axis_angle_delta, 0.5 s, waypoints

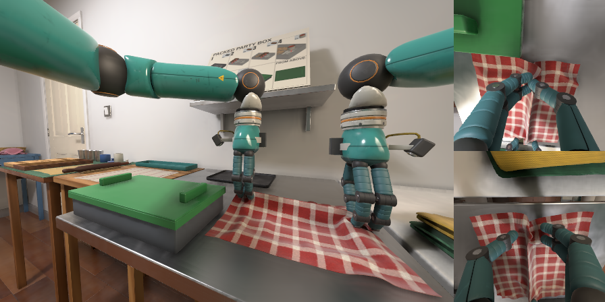R 509 -72 32, -4 -1 -100, -100 -4 4, 36, tips 0 -27 145, 12 26 147, -12 26 147. L 503 133 44, -4 0 -100, 100 4 -4, 0, tips 0 6 145, 12 -3 146, -12 -2 147. Base. Head 24 4. Camera 177 37 160, 91 40 -7, 40 -92 0

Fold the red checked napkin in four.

right position: 0.1 0.0 -1.8; rotation: 0.44 0.04 -0.90 0.1; gripper: 3.6; thumb: 0.0 0.0 0.0; index: 0.0 0.0 -0.1; middle: 0.0 0.1 0.0
left position: 0.0 0.0 0.0; gripper: 0.0; thumb: 0.0 -2.5 -1.5; index: 0.0 1.9 -1.1; middle: 0.0 2.2 -1.2
base: 0.0 0.0 0.0
